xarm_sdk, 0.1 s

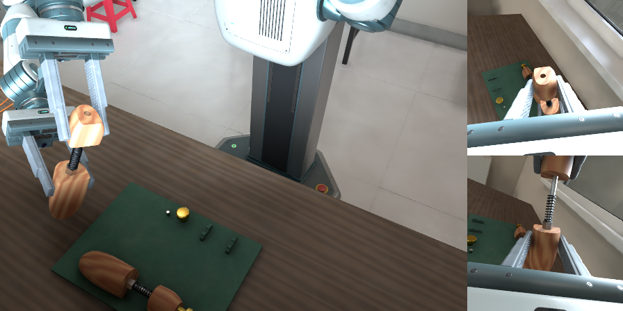R 686 -38 187, 41 89 -19, 87 -32 38, 57. L 647 3 308, 50 57 -65, 86 -33 38, 48. Base. Camera 893 441 748, -56 -37 -74, -56 83 1
right.set_servo_cartesian([685.5, -37.7, 187.3, 116.6, -65.0, 130.9])
right.set_gripper_position(377)
left.set_servo_cartesian([647.2, 3.3, 308.0, 149.7, -41.2, 90.3])
left.set_gripper_position(318)
base.move(0.0, 0.0, 0.0)

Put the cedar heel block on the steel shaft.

right.set_servo_cartesian([685.4, -37.6, 187.9, 116.6, -65.0, 130.9])
right.set_gripper_position(312)
left.set_servo_cartesian([652.9, -4.5, 288.0, 149.6, -41.1, 90.2])
left.set_gripper_position(253)
